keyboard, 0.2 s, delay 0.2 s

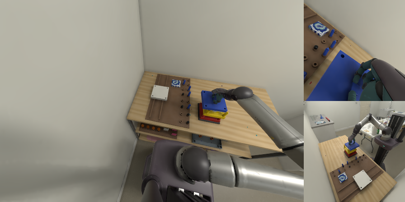R 437 594 402, -1 100 -1, 22 2 97, 9, tips 18 29 108, 20 61 109, 6 45 63, -10 43 57, -22 42 52. Base. Camera 801, 0 83 55, 100 0 0

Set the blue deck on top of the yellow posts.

> d7 f12 x9
